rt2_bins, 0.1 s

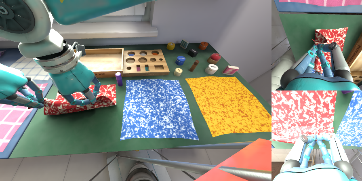R 324 50 862, -4 0 -100, -88 -47 3, 0, tips 0 -7 123, 9 0 118, 0 6 123, -11 0 123. L 365 198 864, -2 1 -100, 89 45 -1, 3, tips 0 11 120, 4 0 127, 0 -6 128, -2 0 124. Base. Head -22 55. Camera 143 -27 1104, 53 -21 -82, -37 -93 0

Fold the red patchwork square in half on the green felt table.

0 130 127 127 129 135 128 255 128 128 128 128 128 128 128 128 128 128 128 128 131 126 127 130 135 128 255 128 128 128 128 128 128 128 128 128 128 128 128 128 128 128 128 128
